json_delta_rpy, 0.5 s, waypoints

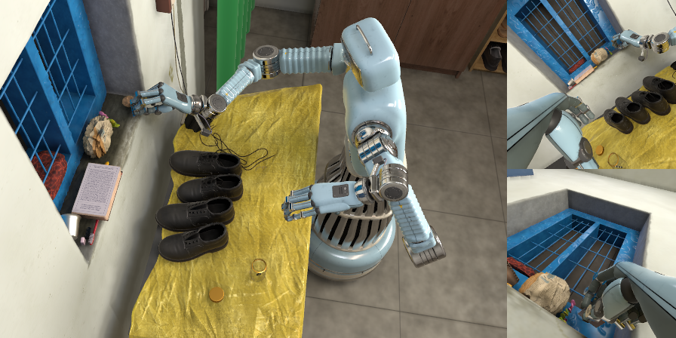R 822 112 1017, 86 27 -44, 42 13 90, 1, tips 16 79 126, 25 95 127, 6 96 127, -9 64 58, -22 63 51. L 306 427 1048, 0 0 -100, -100 0 0, 108, tips 16 -23 126, 25 -155 127, 7 -155 127, -11 -156 122, -28 -156 103. Camera 518 1062 2195, -4 -55 -84, -100 -4 7

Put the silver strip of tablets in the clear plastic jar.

{"right": {"position": {"x": -88.7, "y": 46.4, "z": -7.1}, "rotation": {"roll": 7.1, "pitch": 8.6, "yaw": 7.3}, "grip": 0.00, "thumb": {"thumb_x": 0.4, "thumb_y": 2.7, "thumb_z": -0.9}, "index": {"index_x": -0.2, "index_y": -1.7, "index_z": -0.5}, "middle": {"middle_x": 0.6, "middle_y": -2.0, "middle_z": -0.9}, "ring": {"ring_x": -0.3, "ring_y": 0.4, "ring_z": -0.3}, "little": {"little_x": 0.7, "little_y": -0.1, "little_z": -0.2}}, "left": {"position": {"x": 0.2, "y": 0.0, "z": -0.1}}}
